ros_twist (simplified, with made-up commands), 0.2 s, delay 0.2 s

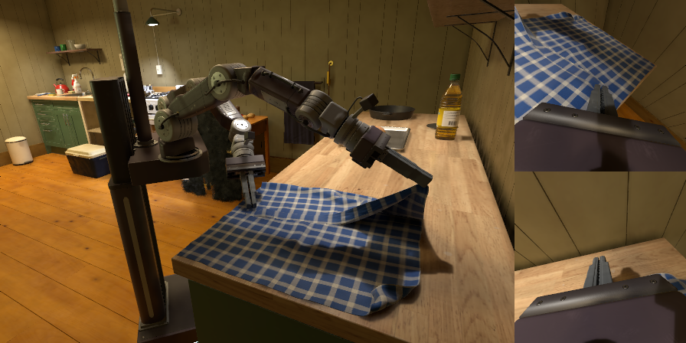R 516 -758 1052, 62 -61 -49, -71 -71 0, 2. L 222 -492 929, -11 -82 -56, -99 13 0, 4. Camera 52 -1214 1297, 24 90 -35, 96 -28 -5

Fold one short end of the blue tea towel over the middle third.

right_twist: {linear: {x: 0.000, y: 0.000, z: 0.000}, angular: {x: 0.00, y: 0.00, z: 0.00}}
right_gripper: {position: 0.004}
left_twist: {linear: {x: -0.004, y: 0.004, z: 0.000}, angular: {x: 0.00, y: 0.00, z: 0.00}}
left_gripper: {position: 0.007}
